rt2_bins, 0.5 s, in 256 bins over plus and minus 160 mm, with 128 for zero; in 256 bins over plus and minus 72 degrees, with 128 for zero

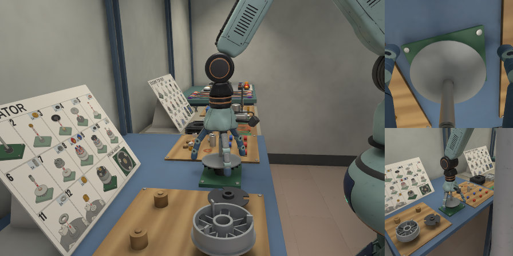R 387 139 47, 0 0 -100, 42 91 0, 142, tips 0 -82 147, 71 41 146, -71 41 146. Base. Camera 97 789 342, 48 -83 -27, -87 -49 -4

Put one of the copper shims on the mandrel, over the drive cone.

0 131 126 191 128 128 128 38 128 140 128 118 122 128 136 123 128 128 128 128
